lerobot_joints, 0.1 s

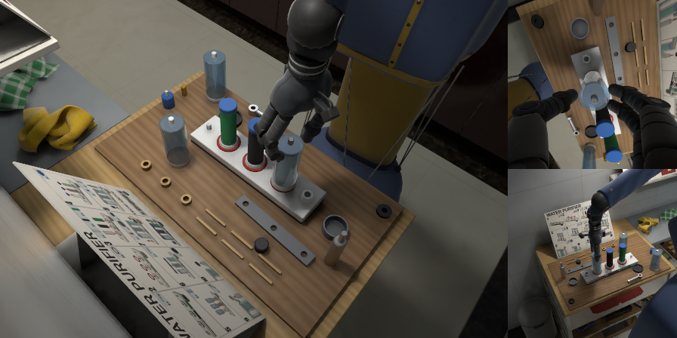R joints 136 13 -127 118 -48 28 -144, 631 21 187, 1 0 -100, 91 -42 1, 51, tips 0 -37 176, 15 37 178, -15 37 178. Torso joints 574. Camera 1069 230 760, -48 -32 -82, -60 80 4
{"j1.pos": 136.1, "j2.pos": 12.7, "j3.pos": -126.8, "j4.pos": 117.6, "j5.pos": -48.5, "j6.pos": 28.5, "j7.pos": -144.4, "grip.pos": 34, "thumb_x.pos": 0.0, "thumb_y.pos": -36.9, "thumb_z.pos": 176.4, "index_x.pos": 15.2, "index_y.pos": 36.8, "index_z.pos": 178.2, "middle_x.pos": -15.2, "middle_y.pos": 36.9, "middle_z.pos": 178.2, "t1.pos": 574.5}

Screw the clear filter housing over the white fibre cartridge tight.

{"j1.pos": 137.0, "j2.pos": 12.3, "j3.pos": -128.1, "j4.pos": 117.9, "j5.pos": -46.7, "j6.pos": 28.7, "j7.pos": -158.9, "grip.pos": 30, "thumb_x.pos": 0.0, "thumb_y.pos": -31.8, "thumb_z.pos": 176.4, "index_x.pos": 15.2, "index_y.pos": 37.8, "index_z.pos": 178.2, "middle_x.pos": -15.2, "middle_y.pos": 37.9, "middle_z.pos": 178.2, "t1.pos": 574.1}
